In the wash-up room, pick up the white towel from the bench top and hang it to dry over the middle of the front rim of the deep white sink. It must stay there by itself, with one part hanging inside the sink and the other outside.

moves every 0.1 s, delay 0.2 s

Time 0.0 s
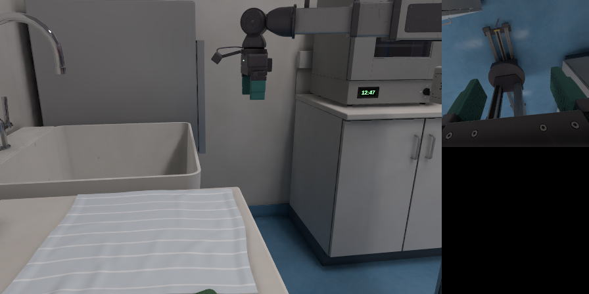C517 R522533485500600500486500599094e546484479

hold
R499500494500500502500
R497500484499500504500
R494499470499500507500
R492499459499501510500
R491498451498501512500
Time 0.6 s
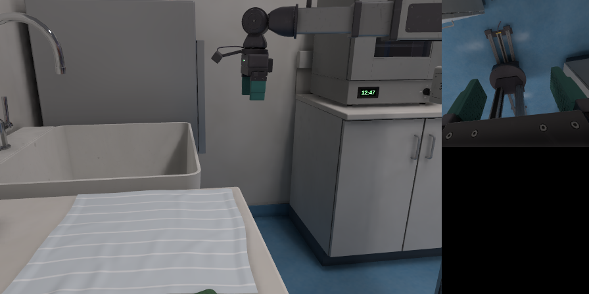C517 R521533481497600499486500599094e547484477

R490497446498501513500
R489495445498500514500
R489494444498500514500
R490493444498501514500
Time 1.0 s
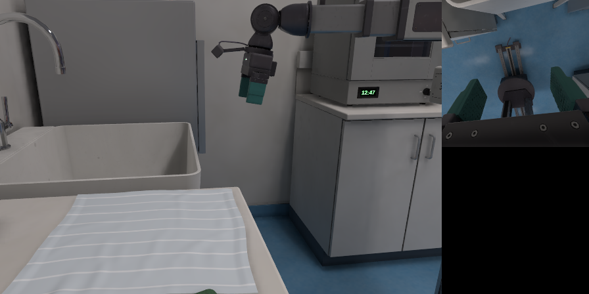C517 R517532462481598498487500599094e551484463

R489492444497501514500
R489491444497500515500
R489490445498500515500
R490489445498501514500
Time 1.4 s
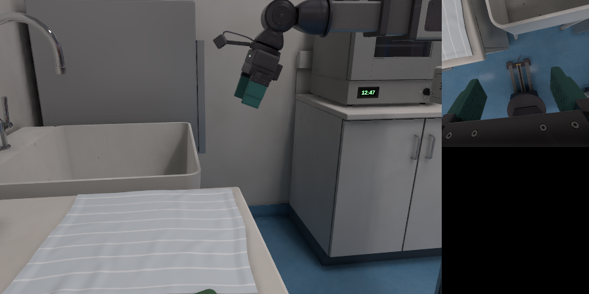C517 R513530440463593496489500599094e555484446

R490488445498501514500
R490487445498500514500
R490486446498500514500
R490485446498500514500
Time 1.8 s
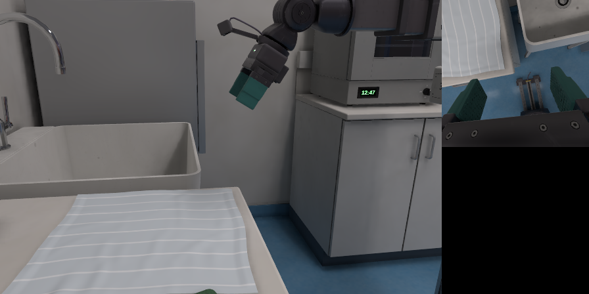C517 R509525418446584495490500599094e559484429

R489484446498500514500
R489484446498500514500
R490483446498501514500
R491483447499501514500
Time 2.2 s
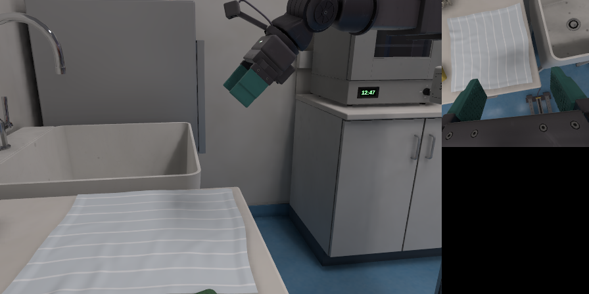C517 R505520397432573493490500600094e561484412

R491483449499500513500
R492485457499500511500
R494488468499500509500
R496492480499500506500
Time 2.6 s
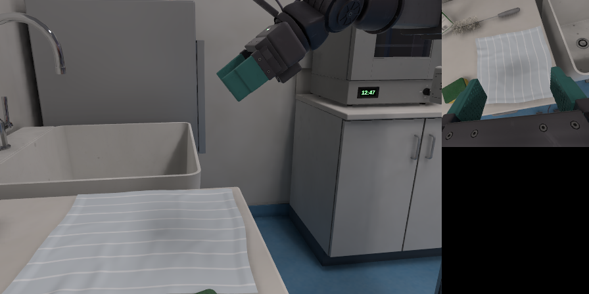C517 R502514377420560493491500600094e562484395

R498496491
hold
hold
hold
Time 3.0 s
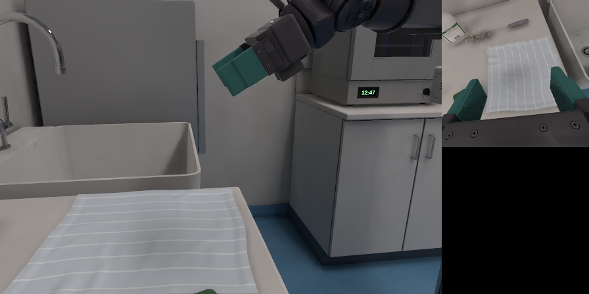C517 R500511370416554493492500600094e562484387

R500503500e500503501
R500509500e500509501
R500515500e500515500
R500521500e500520500
R500526500e499523500
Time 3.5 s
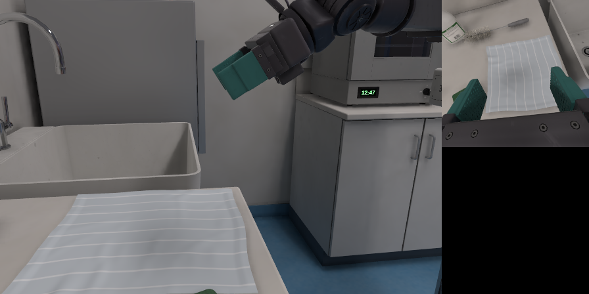C517 R500513370416554493492500600094e562486387

R500532500e498525500
R500531500e498524500
R500530500e499524500
R500528500e500524500
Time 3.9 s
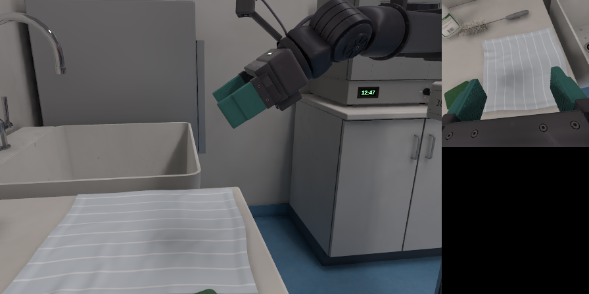C517 R500523370417555493492500600094e562495387

R500527500e500524500
R500528500e500524500
R500528500e500524500
R500528500e500524500
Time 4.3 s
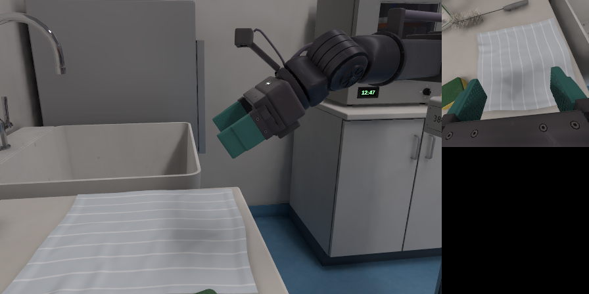C517 R500533370417555493492500600094e562505387

R500528500e500524500
R500529500e500524500
R500528500e500524500
R500528500e500524501
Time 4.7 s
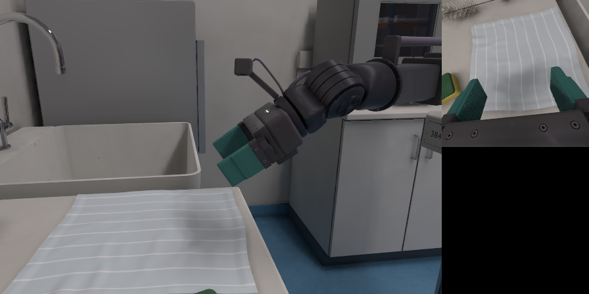C517 R500543370417556493492500600094e562515387

R500528500e500525501
R500527500e500524500
R500524500e501524501
R500519500e502522501
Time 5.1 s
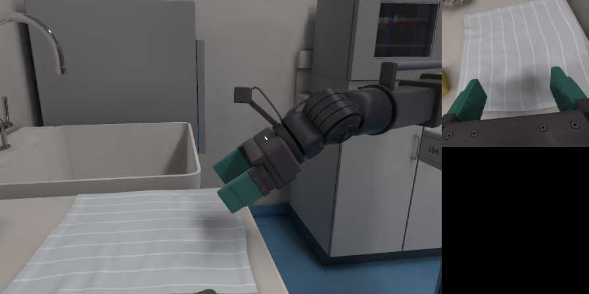C517 R500553370417556493492500600094e562525387

R500512500e501514501
hold
hold
hold
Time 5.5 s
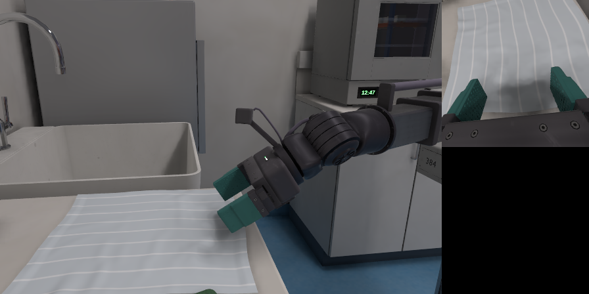C517 R500560370416554493492500600094e562533387

hold
R497505500500500497500
R495509500500500494500
R492512500501500492500
R492513500501500491500
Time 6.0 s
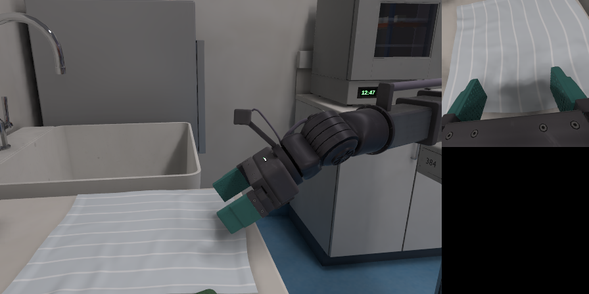C517 R500560370418556493491500600094e562533387

R495512499501500492500
R498509499501500493500
R500507500501500494500
R500505500500500495500
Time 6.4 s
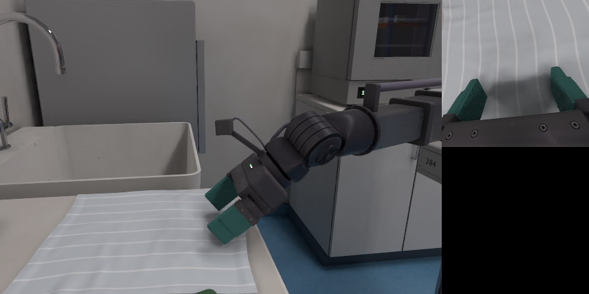C517 R497565370424565494492500600094e556533386

R500504500
hold
hold
R500501500500500500490
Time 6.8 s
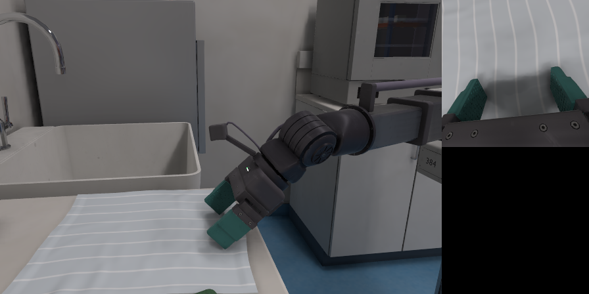C517 R497567370428569494491500600094e554533386

R500501500500500500490
R500501500500500500490
hold
R500501500500500500490
R500501500500500500490
R500501500500500500490
R500501500500500500490
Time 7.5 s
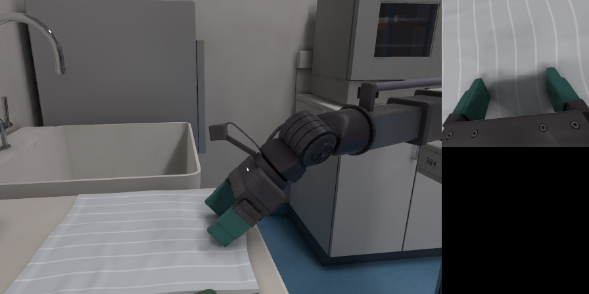C517 R497567370428569494491500600083e554533386

R500501500500500500490
R500501500500500500490
R499501500500500500490
R499501499500500500490
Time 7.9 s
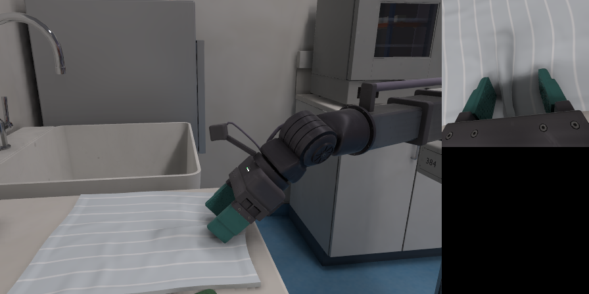C517 R497567370428569494491500600064e554533386

R499501499500500500490
R500501500500500500490
R499501500500500500490
R499501500499500500490
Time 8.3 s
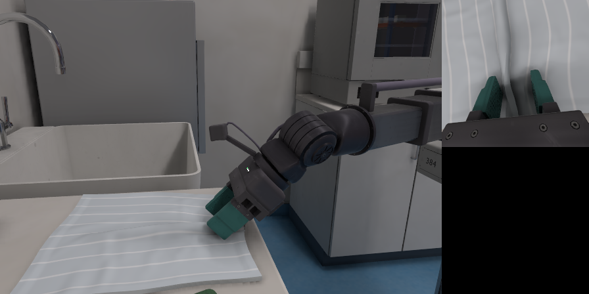C517 R497567370428569494491500600044e554533386

R499501500500500500490
R500501500500500500490
R499501499500500500490
R499501499500500500492
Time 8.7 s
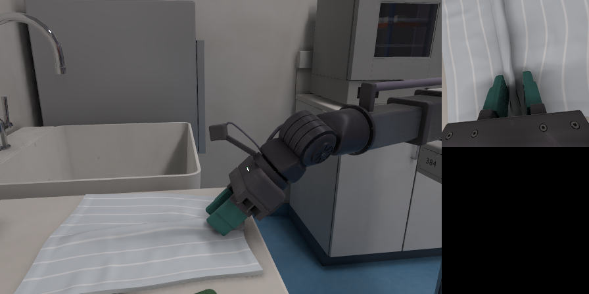C517 R497567370428569493491500600025e554533386

R499501500500500500492
R499501500500500500495
R499501500500501500495
hold
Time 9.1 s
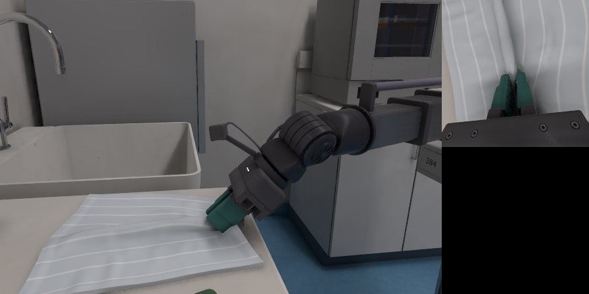C517 R497567370428569494491500600010e554533386

R499501499500500500500
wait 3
R499499500
R499495500e500495500
R499490500e500490500
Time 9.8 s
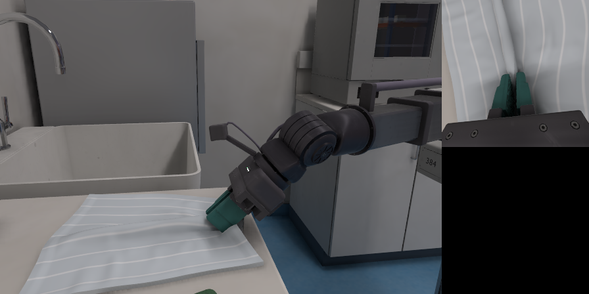C517 R497567370428569494491500600008e554533386

R500485500e500485500
R500480500e501481500
R500476500e501477500
R500473500e501475500
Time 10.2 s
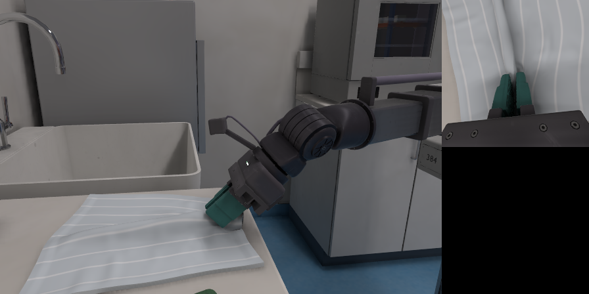C517 R497563370428569494491500600008e554530386

R500470500e503475500
R500468500e504475500
R500470500e502476500
R500471500e502475500
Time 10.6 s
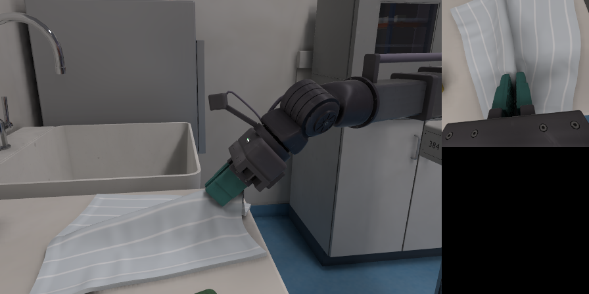C517 R497554370428569494491500600008e554520386

R500472500e501476500
R500470500e502475500
R500471500e501476500
R500471500e501476500
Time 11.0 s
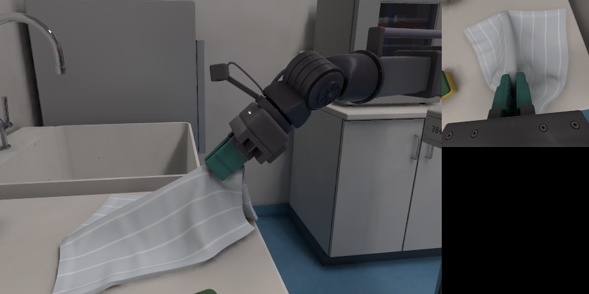C517 R497543370427568494491500600008e554510386

R500471500e501476500
R500471500e501476500
R500471500e501476500
R500470500e501475500
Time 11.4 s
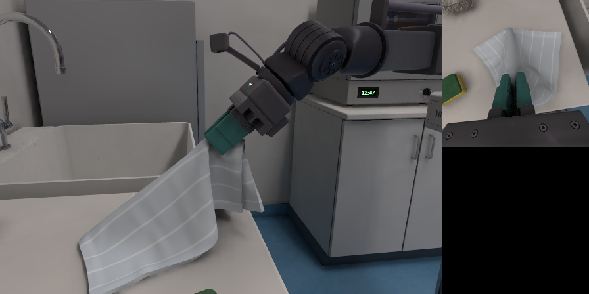C517 R497533370427568493491500600008e554500386

R500471500e501476500
R500471500e501476500
R500471500e501476500
R500471500e501476500
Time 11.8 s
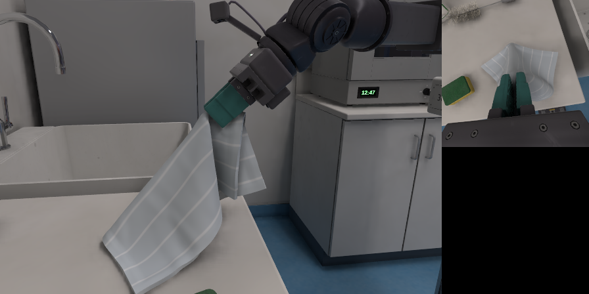C517 R497523370426567493491500600008e554490386

R500472500e501476500
R500472500e501476500
R500471500e501476500
R500471500e501476500
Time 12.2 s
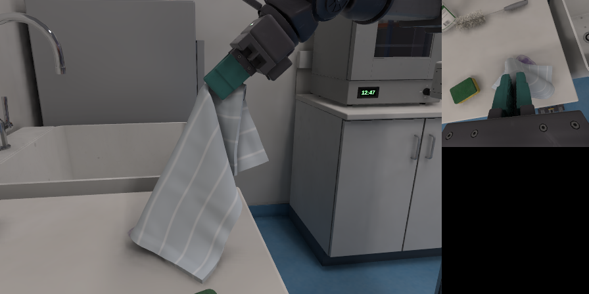C517 R497513370427568493491500600008e554480386

R500471500e501476500
R500472500e501476500
R500471500e501476500
R500472500e501476500
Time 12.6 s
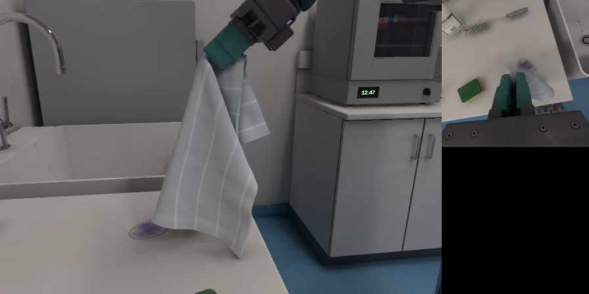C517 R497503370427568493491500600008e554470386

R500474500e500476500
R500479500e498476500
R500484500e499482500
R500490500e500490500
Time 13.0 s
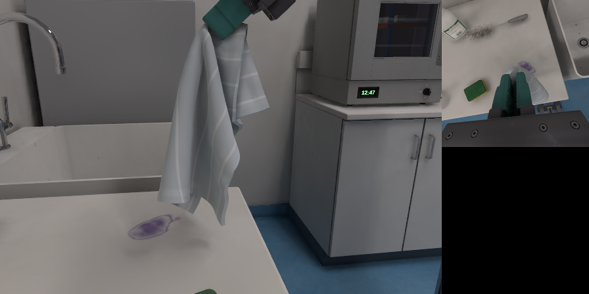C517 R497493370427568494491500600008e554460386

R500495500
hold
hold
hold
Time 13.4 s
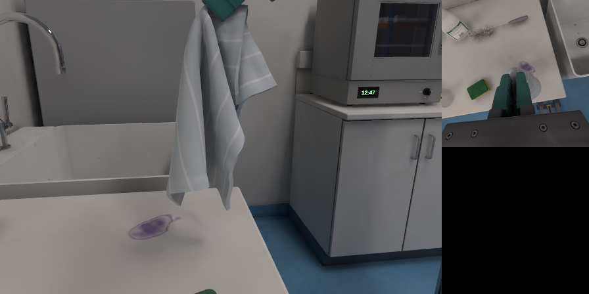C517 R497489370428569494491500600008e554455386

R497500510500500501500
R493499520
R489499534500500501500
R485498543500500501500
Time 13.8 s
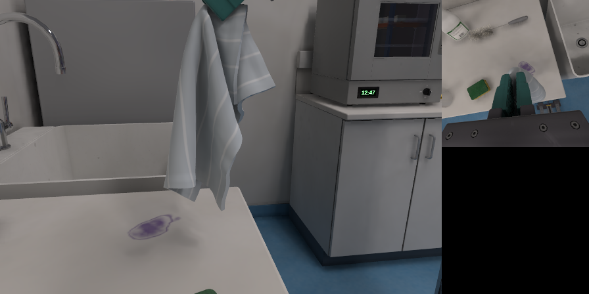C517 R497488371428569494491500600008e553455387

R483497550500499502500
R482497552
R482497553500500502500
R482497553500500502500
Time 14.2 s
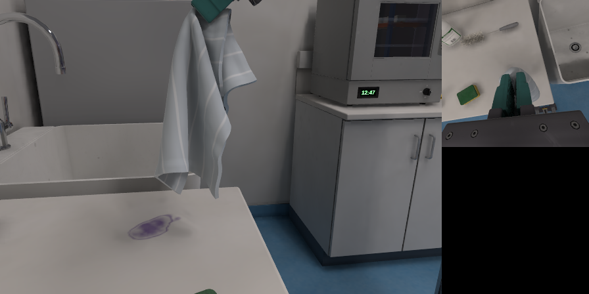C517 R491488386427568493490500600008e550455400

R482497552500500502500
R482497553501499502500
R482497552501500502500
R482497553500500502500
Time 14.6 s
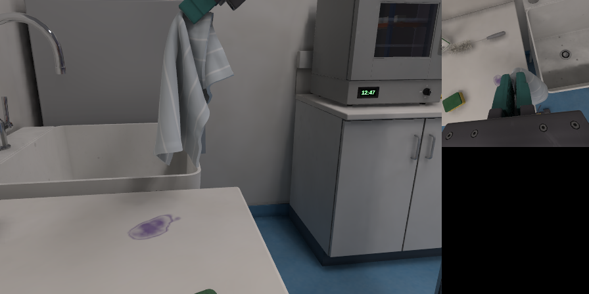C517 R484487407425566492490501599008e545455418

R482497553500500502500
R482497553500499502500
R481497553500499502500
R482497552500500502500
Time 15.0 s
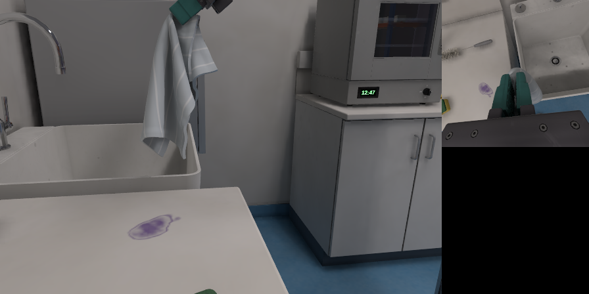C517 R477486428423564491489500599008e539455435

R482497552500500502500
R482497552500500502500
R481497553500499502500
R482497553
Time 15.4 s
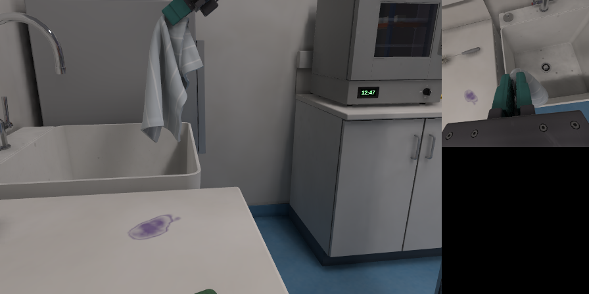C517 R470485448422562490488500599008e533455453

R482497552500499502500
R482497553
R483498551500500502500
R484497547500500502500
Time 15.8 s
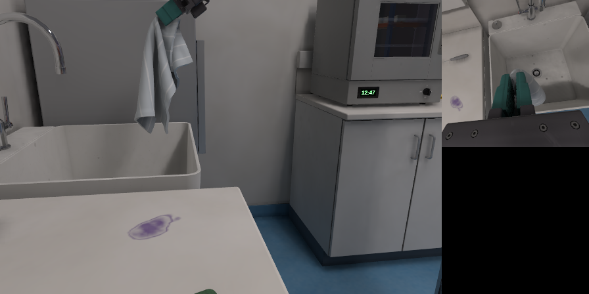C517 R462484469421560489487501599008e526455471

R487497538
R491498527
R495499514501500501500
hold
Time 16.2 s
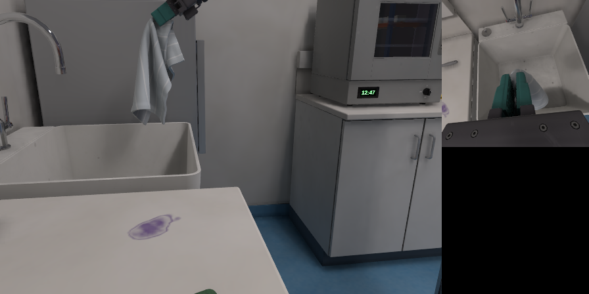C517 R456483488419558489486501599008e519455487

R500500500
hold
hold
R500501500
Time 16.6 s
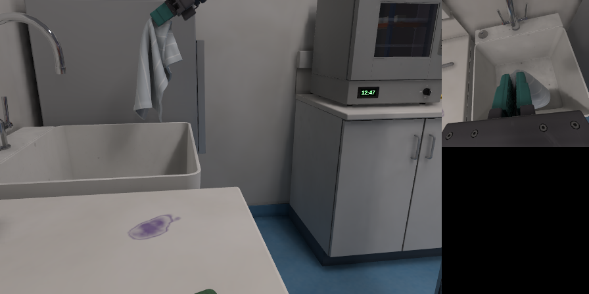C517 R455483491419557489487500599008e518455490

R500505500e500504501
R500510500e500510501
R500516500500499500500e500516500
R500521499e500520500
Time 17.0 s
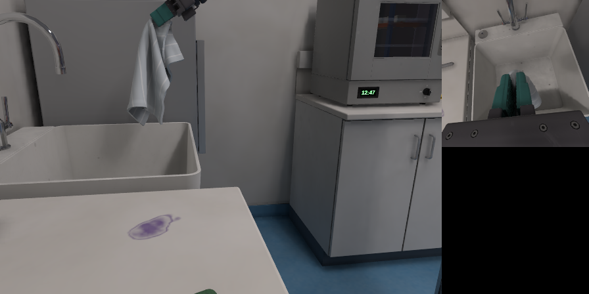C517 R455483491419557489487500599008e518456490

R500526500e499523500
R500530500e498524500
R500531500e498524500
R500529500e499524499
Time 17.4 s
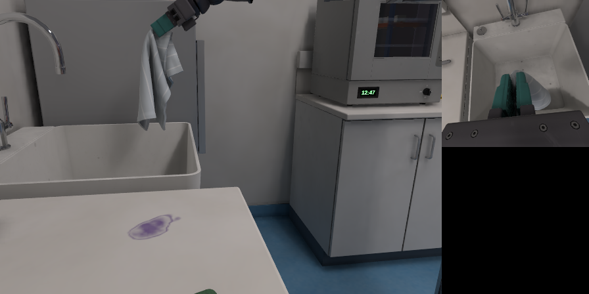C517 R455491491419557489486500599008e518463490

R500529500e499524500
R500528500e500524500
R500528500e500524500
R500527500e500524500
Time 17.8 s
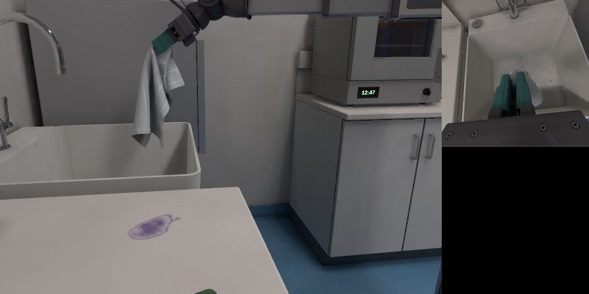C517 R455502491420559489486500599008e518473490

R500529500e500524500
R500529500e500524500
R500528500e500524500
R500528500e500524500
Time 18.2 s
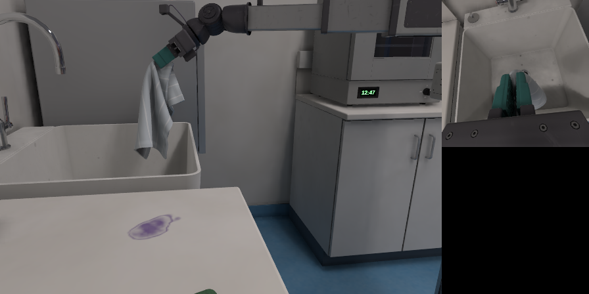C517 R455512491420559489486500599008e518483490

R500528500e500525500
R500528500e500524500
R500528500e500524500
R501527500e500524500
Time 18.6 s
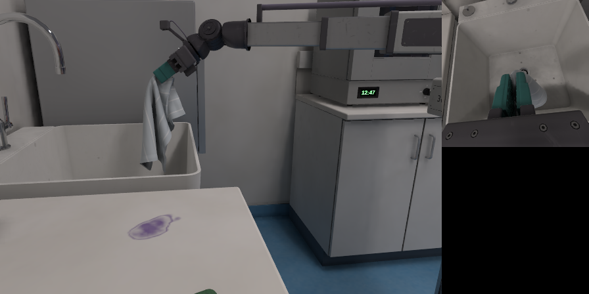C517 R455522491420559489486500599008e518493490

R500527500e500524500
R500525500e501524500
R500522500e502524500
R500515500e502517500
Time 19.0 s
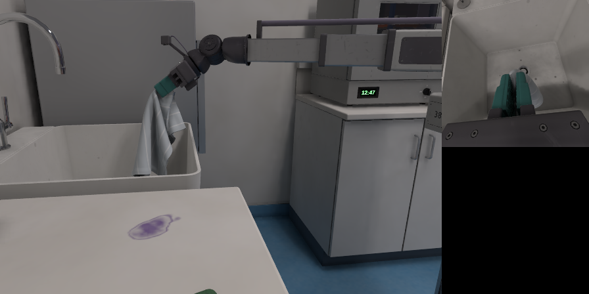C517 R455532491420559489486500599008e518503490

R500508500e501509500
hold
hold
hold
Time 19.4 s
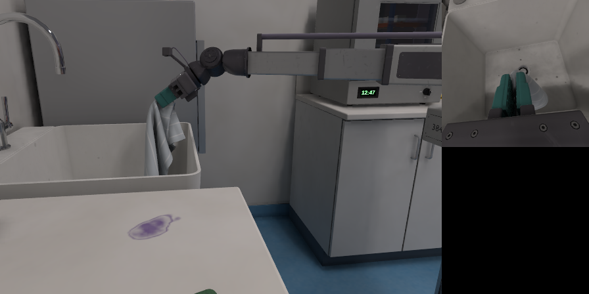C517 R455538491419557489486500599008e518510490

R510501501500500499500
R520502502
R534503504500500498500
R541503505501500497500
